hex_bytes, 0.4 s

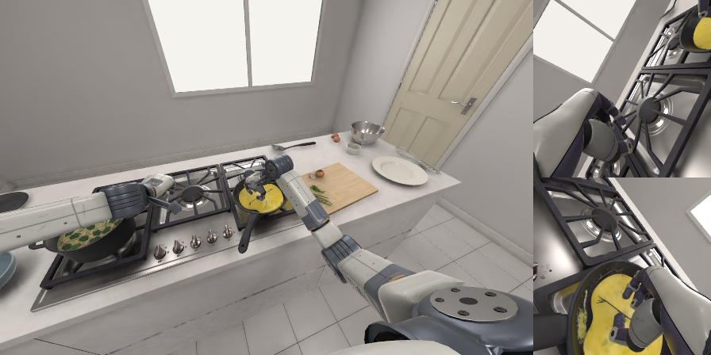R -48 529 524, 0 100 -1, -74 0 67, 13, tips 17 27 107, 18 67 108, 6 43 74, -10 40 66, -21 39 60. L -340 443 438, -25 91 32, -15 29 -94, 12, tips 15 -27 124, 15 -66 125, 6 -43 74, -10 -40 66, -21 -39 60. Base. Camera 613, 0 63 78, 100 0 0

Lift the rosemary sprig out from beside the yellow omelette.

7CF8368B7800800800DCE800800800800800800800800800800800800800800800800800800800800800DF9800800800800800800800800800800800800800800800800800800
